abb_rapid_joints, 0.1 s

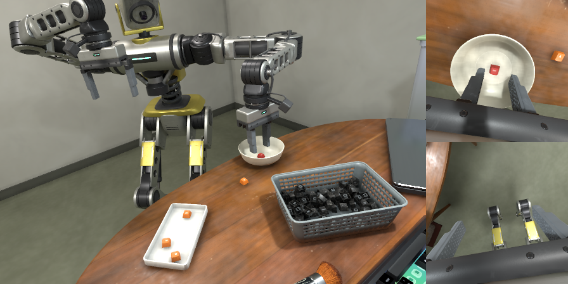R joints 115 6 -88 81 -66 98 -103, 401 39 243, 0 0 -100, 0 -100 0, 110. L joints 65 84 -66 108 86 -89 68, 373 422 52, 1 1 -100, 71 -71 0, 40. Torso joints 274. Camera 1039 456 432, -86 -22 -47, -18 98 -13
T_ROB_R: MoveAbsJ [114.7,6.1,-88.0,81.1,-66.2,98.0,-102.8], vmax, fine, tool0;
T_ROB_R: g_MoveTo 110.0;
T_ROB_L: MoveAbsJ [64.8,83.8,-66.2,107.9,86.3,-89.2,68.4], vmax, fine, tool0;
T_ROB_L: g_MoveTo 40.4;
Set_torso [274.2];

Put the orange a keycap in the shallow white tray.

T_ROB_R: MoveAbsJ [114.6,6.1,-88.0,81.1,-66.3,98.0,-102.9], vmax, fine, tool0;
T_ROB_L: MoveAbsJ [69.3,77.8,-65.4,104.5,83.7,-94.0,70.3], vmax, fine, tool0;
